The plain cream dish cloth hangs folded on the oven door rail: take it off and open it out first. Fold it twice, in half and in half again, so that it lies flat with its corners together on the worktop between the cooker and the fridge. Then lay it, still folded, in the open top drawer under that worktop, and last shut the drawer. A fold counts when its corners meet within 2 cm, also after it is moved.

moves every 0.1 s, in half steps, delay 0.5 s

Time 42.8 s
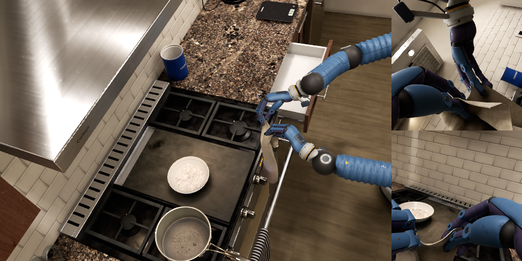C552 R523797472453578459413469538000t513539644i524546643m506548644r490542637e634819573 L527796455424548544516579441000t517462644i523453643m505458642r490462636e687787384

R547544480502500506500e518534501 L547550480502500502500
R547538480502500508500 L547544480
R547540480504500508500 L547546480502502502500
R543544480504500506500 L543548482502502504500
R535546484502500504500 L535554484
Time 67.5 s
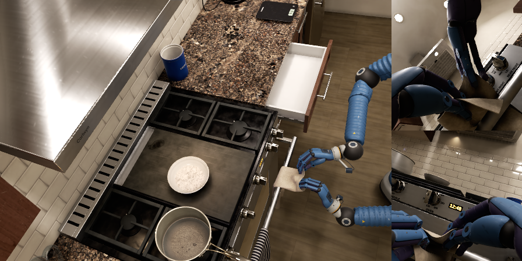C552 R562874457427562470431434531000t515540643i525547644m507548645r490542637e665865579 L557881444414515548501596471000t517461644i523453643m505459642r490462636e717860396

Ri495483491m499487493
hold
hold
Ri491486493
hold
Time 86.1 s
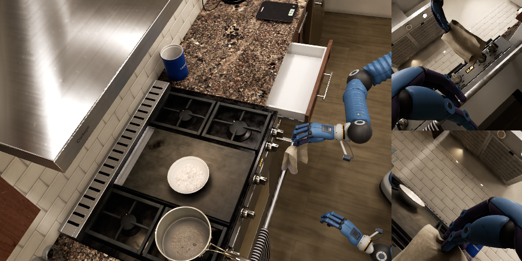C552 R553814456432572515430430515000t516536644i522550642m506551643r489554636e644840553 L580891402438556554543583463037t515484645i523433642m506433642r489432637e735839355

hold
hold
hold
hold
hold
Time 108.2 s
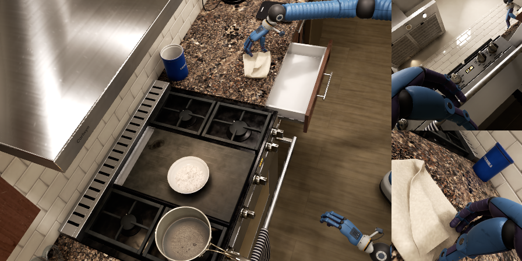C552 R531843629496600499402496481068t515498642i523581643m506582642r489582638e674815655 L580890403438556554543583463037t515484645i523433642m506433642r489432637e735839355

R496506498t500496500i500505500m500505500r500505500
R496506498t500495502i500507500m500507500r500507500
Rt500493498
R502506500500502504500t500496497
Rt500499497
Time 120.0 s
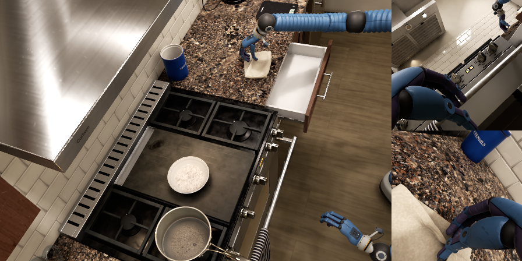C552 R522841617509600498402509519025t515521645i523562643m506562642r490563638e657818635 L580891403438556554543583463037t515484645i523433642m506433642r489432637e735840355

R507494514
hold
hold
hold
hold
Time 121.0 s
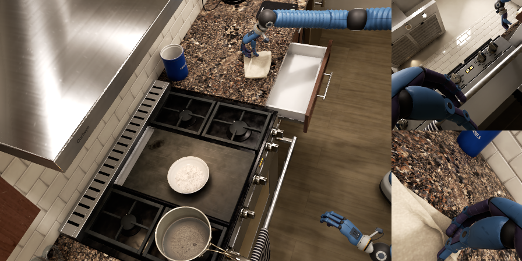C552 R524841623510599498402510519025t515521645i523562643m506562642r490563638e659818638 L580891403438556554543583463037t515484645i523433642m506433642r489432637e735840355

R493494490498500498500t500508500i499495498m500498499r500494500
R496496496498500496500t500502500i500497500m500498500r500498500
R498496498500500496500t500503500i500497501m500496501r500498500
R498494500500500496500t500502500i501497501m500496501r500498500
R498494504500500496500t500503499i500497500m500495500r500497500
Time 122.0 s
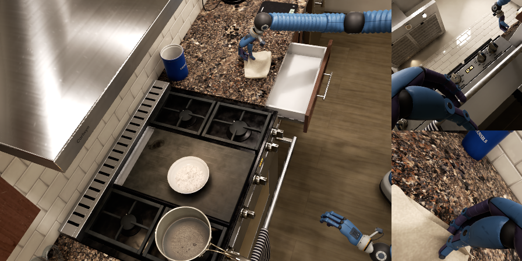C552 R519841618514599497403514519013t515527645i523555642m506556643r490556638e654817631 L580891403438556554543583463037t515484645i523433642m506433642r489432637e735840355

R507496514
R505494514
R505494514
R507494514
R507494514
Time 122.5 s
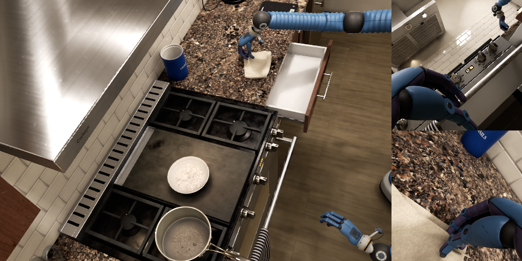C552 R519841620516599497403516519009t515530644i523554642m506554642r490554638e653815630 L580891403438556554543583463037t515484645i523433642m506433642r489432637e735840355

hold
R504496502
hold
hold
R500494498500500496500i500498500m500498500r500499500
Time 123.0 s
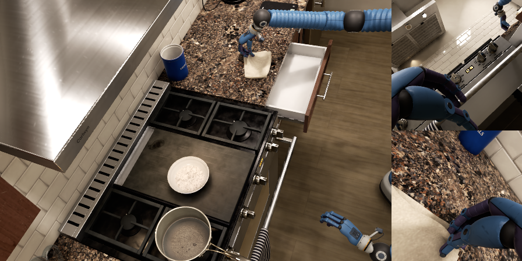C552 R520841624516599497403516519009t515530644i523554642m506554642r490554638e654815632 L580891403438556554543583463037t515484645i523433642m506433642r489432637e735840355

R498494498498500492500t500502500i500498499m500499500r500496500
R498494498497500490500t500508500i499495498m500498499r500494500
R500496498499500490500t500502499i500497500m500498500r500498500
R500494496500500492500t500502499i500497501m500496500r500497500
R500494496498500492500t500502499i500497501m500496501r500495500
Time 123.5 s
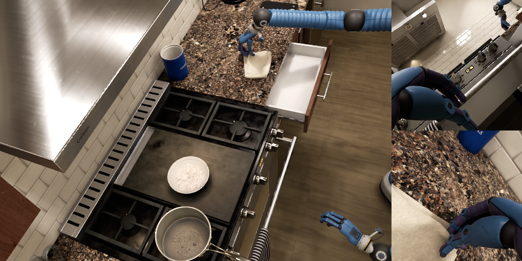C552 R520841625515599497403516519009t515530644i523554642m506554642r490554638e654815633 L580891403438556554543583463037t515484645i523433642m506433642r489432637e735840355

Rt500505499i500495500m500495500
R502494500500500498500i500494500m500495500r500494500
Rt500501500i500493499m500494499
Ri499493499m500494499
R504496498t501506499i498495497m500498498
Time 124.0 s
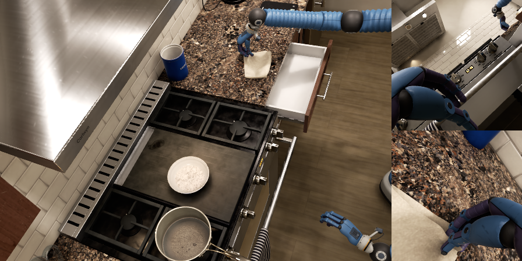C552 R520841625524597495405524519002t515533644i523549642m506551642r490550638e650812628 L580891403438556554543583463037t515484645i523433642m506433642r489432637e735840355

Rt501515498i497492495m500497497
R504494498t502523497i496489493m500495496
R506494498
Ri496488494
hold
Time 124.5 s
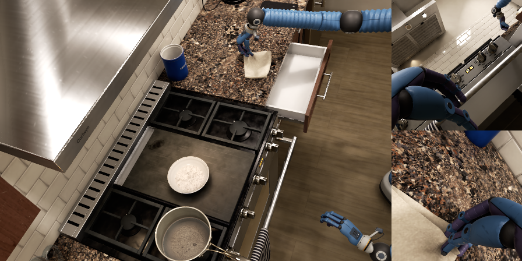C552 R519841625526596495405527518000t515532644i524545644m506545643r490542638e648810626 L580891403438556554543583463037t515484645i523433642m506433642r489432637e735840355

hold
R506476496510498505500
R507456490520494509500
R509448486525492511500
R507450484525492511500
R503452482522496505500
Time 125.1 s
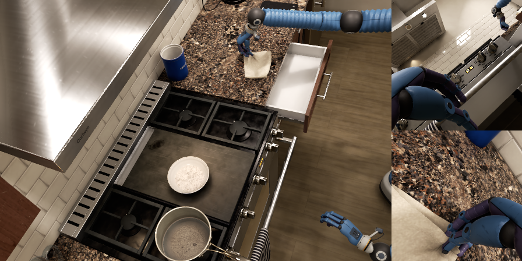C552 R520841625526596495405527518000t514535643i524546643m506547643r490542638e649810626 L580891403438556554543583463037t515484645i523433642m506433642r489432637e735840355

R501452482520498501500
R499454478518500499500
R499454476518500499500
R499456474518500499500e477478473
R499460472518500499500e477476473
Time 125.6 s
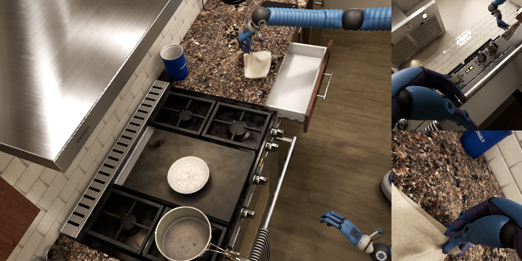C552 R520832623519597512403516517000t514535643i524546643m506547642r490542638e651810630 L580890403438556554543583463037t515484645i523433642m506433642r489432637e735840355

R497462472518500499500
R496466470516500499500
R496468470516500499500
R496468468516500497500
R496468468516500497500
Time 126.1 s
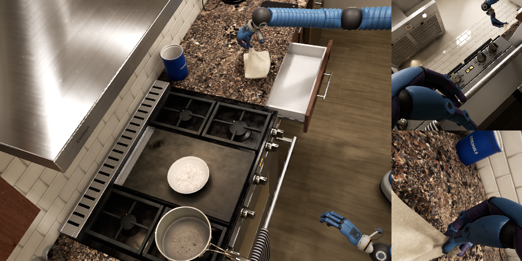C552 R519821618519594529403514519000t514535643i524546643m506547642r490542638e647805626 L580891403438556554543583463037t515484645i523433642m506433642r489432637e735840355

R494470470514500499500
R499480480
R502490494504500502500
hold
hold
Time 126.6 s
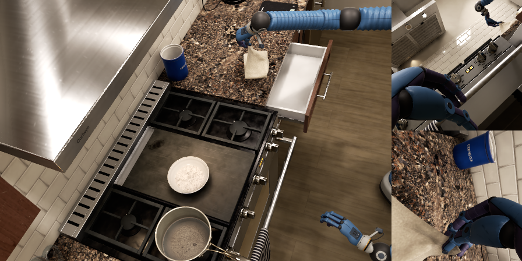C552 R518813612520589542403512521000t514536643i524546643m506547642r490542638e642800619 L580891403438556554543583463037t515484645i523433642m506433642r489432637e735840355

hold
R504494498
R504494496
R499490486502500500500
R493484474506500500500
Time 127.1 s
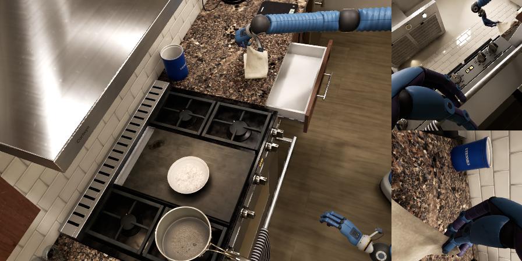C552 R517809608520585549403510522000t514536643i524546643m506547642r490542638e640799616 L580891403438556554543583463037t515484645i523433642m506433642r489432637e735839355

R490482466508500500500
R490482466510500499500 L502496498
R492480468510500499500
R492482468508500500500
R492480468508498500500
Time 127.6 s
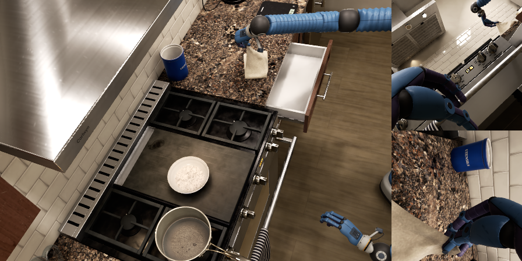C552 R516808606520584550403510522000t514536643i524546643m506547642r490542638e639798615 L580891403438556554543583463037t515484645i523433642m506433642r489432637e735840355

R492482470508498500500
R497488482
R502492494
L502496502
hold
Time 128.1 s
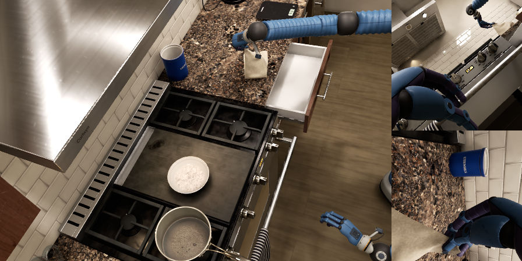C552 R513805599521580556403509523000t514536643i524546643m506547642r490542638e635795606 L580890402438556554543583463037t515484645i523433642m506433642r489432637e735839355

hold
hold
hold
R494496492502500500500
R485498487
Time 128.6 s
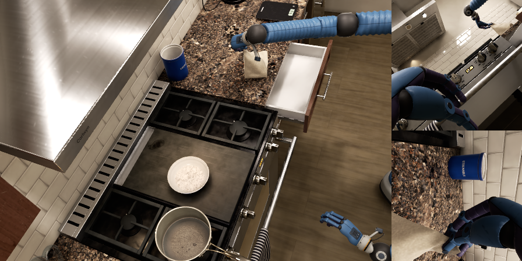C552 R511803595521578559403509523000t514536643i524546643m506547642r490542638e633794602 L580890403438556554543583463037t515484645i523433642m506433642r489432637e735839355

R483500483504500500500 L502496498
R483502483
R481500483504500502500
R481498483 L504496500
R483500485504500500500
R485500485
R491498490
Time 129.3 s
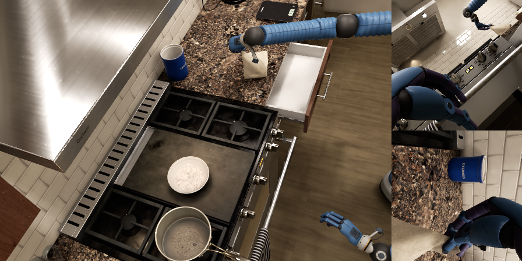C552 R508803593521577560403509523000t514536643i524546643m506547642r490542638e632792598 L580891403438556554543583463037t515484645i523433642m506433642r489432637e735839355

hold
hold
hold
L502496500
hold
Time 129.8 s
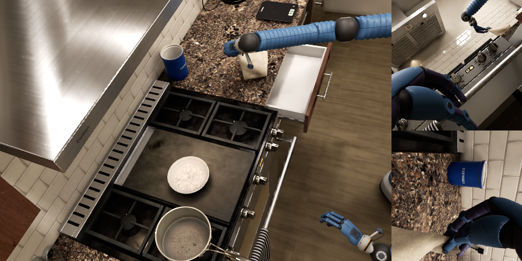C552 R503805589522575562403509524000t514536643i524546643m506547642r490542638e629789588 L580891403438556554543583463037t515484645i523433642m506433642r489432637e735839355

R510488503498500502500
R517480513494500502500
R521478523492500500500
R521476523490500501500
R521476523490502501500
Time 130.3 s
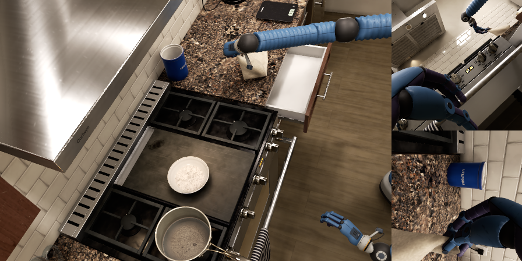C552 R502805589521575562403508523000t514536643i524546643m506547642r490542638e629788587 L580890403438556554543583463037t515484645i523433642m506433642r489432637e735839355

R519478521490500501500
R517478521492500500500
R515478523492500500500
R513476523492500500500
R511476527492502500500e503486512
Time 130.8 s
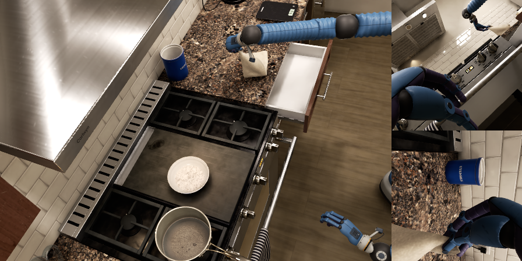C552 R505802593521579558403508523000t514536643i524546643m506547642r490542638e630789594 L580890403438556554543583463037t515484645i523433642m506433642r489432637e735839355

R509478524492500500500
R509478526494500500500
R511476525494500500500
R511476523492500500500
R509482516
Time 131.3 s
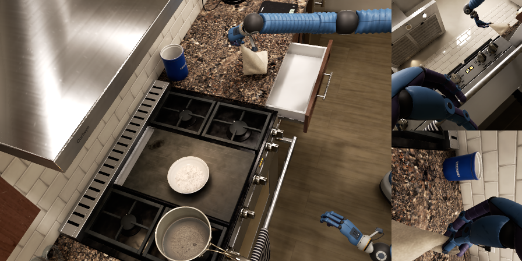C552 R509797599520584551403510522000t514536643i524546643m506547642r490542638e632789601 L580890403438556554543583463037t515484645i523433642m506433642r489432637e735839355

hold
R504494500
hold
hold
hold
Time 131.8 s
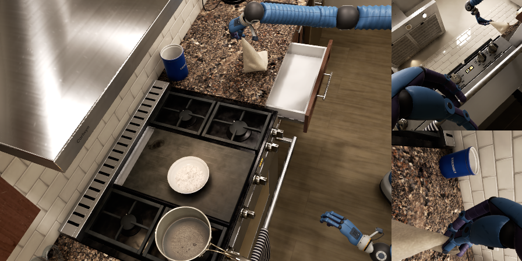C552 R511792606520587545403511521000t514536643i524546643m506547642r490542638e634787607 L580890403438556554543583463037t515484645i523433642m506433642r489432637e735840355

R506488506
R507480512
R507476514
R507478514
R507480514
R507480514
R507482514498500500500
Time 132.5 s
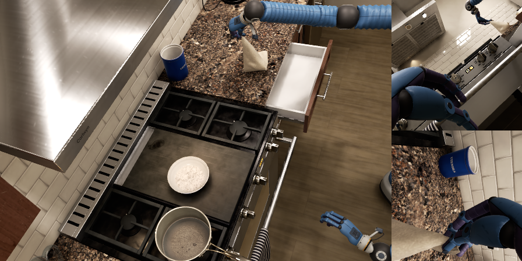C552 R511791607520587545403511521000t514536643i524546643m506547642r490542638e634787608 L580891403438556554543583463037t515484645i523433642m506433642r489432637e735840355

R505486516496500500500
R505488516
R505488516498500502500
R505488518496500502500
R505488518496500500500
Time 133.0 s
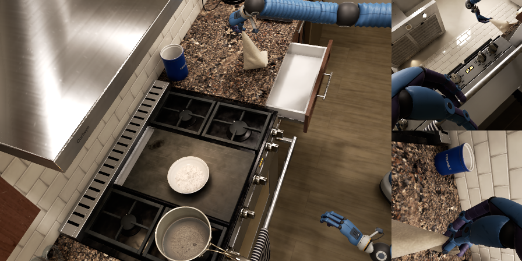C552 R512787611520587545403511521000t514536643i524546643m506547642r490542638e635784609 L580891403438556554543583463037t515484645i523433642m506433642r489432637e735840355

R505488518496500500500
R505488516
hold
hold
R504494498
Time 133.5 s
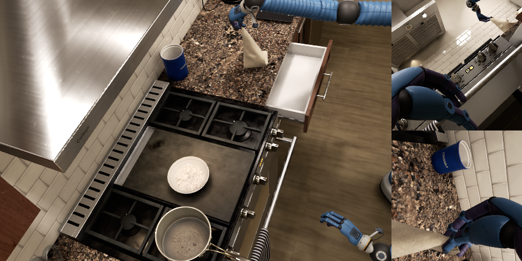C552 R512785616520588542403511521000t514536643i524546643m506547642r490542638e635783611 L580891403438556554543583463037t515484645i523433642m506433642r489432637e735840355

hold
hold
hold
hold
hold
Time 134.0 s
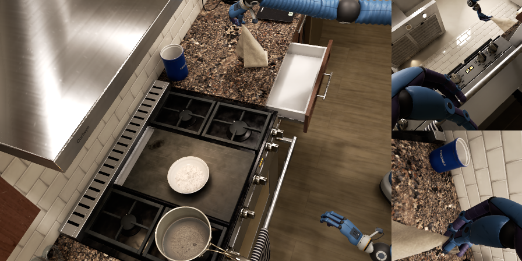C552 R512783619520589541403512521000t514536643i524546643m506547642r490542638e636782612 L580890403438556554543583463037t515484645i523433642m506433642r489432637e735840355

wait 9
R500500494
R495506490
R495508486
R495506488
R499506488
R505506486
R507506484502500500500
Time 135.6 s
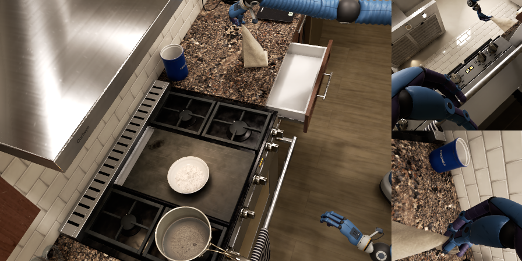C552 R512783619520589541403512521000t514536643i524546643m506547642r490542638e636782612 L580890403438556554543583463037t515484645i523433642m506433642r489432637e735840355

R507506484
R507506484502500500500
R507506484502500500500
R509504484502500500500
R509502484502500500500
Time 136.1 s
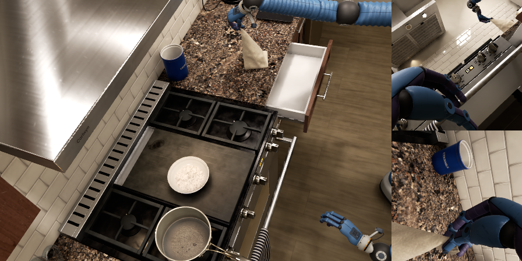C552 R511787615520589541403512521000t514536643i524546643m506547642r490542638e635784610 L580891403438556554543583463037t515484645i523433642m506433642r489432637e735840355

R509502486502500500500
R509504486502500500500
R511506483
R511504483502500500500
R509504484
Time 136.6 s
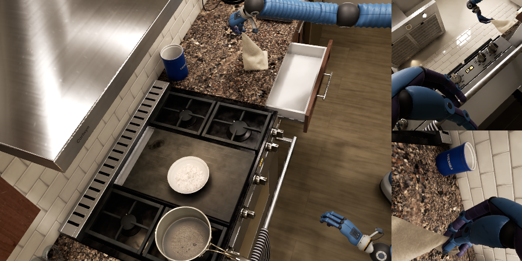C552 R512790611520588542403512521000t514536643i524546643m506547642r490542638e635786610 L580891403438556554543583463037t515484645i523433642m506433642r489432637e735840355

R509502486502500500500
R507500490
hold
hold
hold
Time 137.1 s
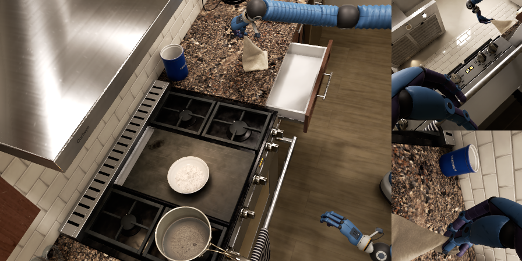C552 R514792608520588544403512521000t514536643i524546643m506547642r490542638e636789610 L580891403438556554543583463037t515484645i523433642m506433642r489432637e735840355

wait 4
R504500494500514508500e495498490
R503506488499526514500
R503510486499532516500
R501512484499532516500
R501508484499532518500
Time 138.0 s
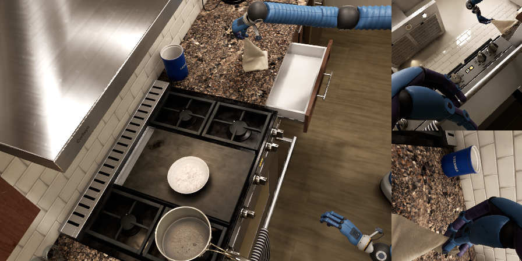C552 R514793606520587545403512521000t514536643i524546643m506547642r490542638e636790610 L580890403438556554543583463037t515484645i523433642m506433642r489432637e735840355

R503508486499532518500
R505508488499532516500
R503510486499530516500
R503510484499530516500
R503510486501530514500
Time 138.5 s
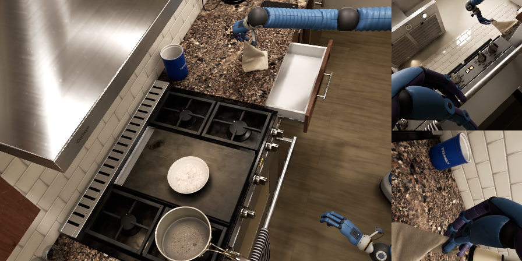C552 R514796603520590540409501542000t514536643i524546643m506547642r490542638e635792608 L580891403438556554543583463037t515484645i523433642m506433642r489432637e735840355

R504502492500520508500
R504496496500506504500
R504494498
hold
hold
